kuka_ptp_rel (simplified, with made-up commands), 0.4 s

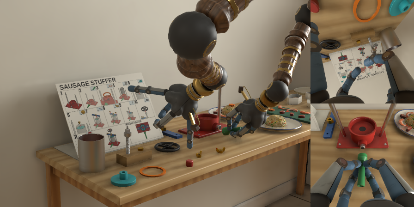R joints 29 62 -146 104 -6 -77 -97, 550 -96 42, 71 0 -70, -50 -71 -50, 15, tips 0 -18 177, 17 0 177, -1 16 177, -18 -1 177. L joints 89 61 -144 124 -22 -66 28, 538 344 167, 76 17 -63, -46 83 -33, 19, tips 0 20 162, 146 0 158, 0 -19 162, -146 0 158. Torso joints 536. Base. Camera -590 1339 591, 73 -64 -24, -66 -75 0

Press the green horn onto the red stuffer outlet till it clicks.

R: PTP_REL {A1 4.48, A2 -6.31, A3 -1.10, A4 -4.82, A5 -14.73, A6 -3.19, A7 -1.41}
R: GRIP(0.0)
L: PTP_REL {A1 0.01, A2 -0.01, A3 -0.04, A4 0.06, A5 -0.05, A6 -0.08, A7 -0.01}
L: GRIP(19.7)
